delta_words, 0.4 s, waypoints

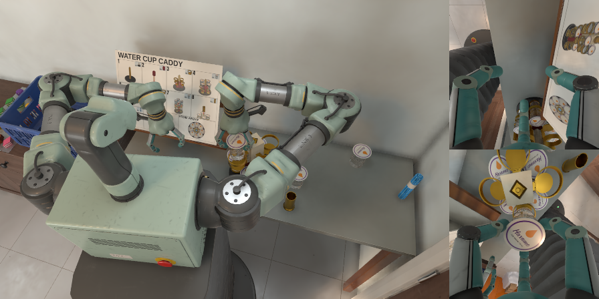R -19 810 602, 0 100 0, -19 0 -98, 57, tips 0 -37 145, 32 19 146, -31 18 145. L -274 892 675, 0 100 0, -22 0 98, 82, tips 0 49 146, 42 -24 146, -43 -25 146. Base. Camera 1859, -6 82 57, 100 7 0

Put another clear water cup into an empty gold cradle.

R right 1 down 49 tipaway 0 close 15t500523492i469482485m529484487 L right 0 open 1t500500500i500500500m500500500 B500500500
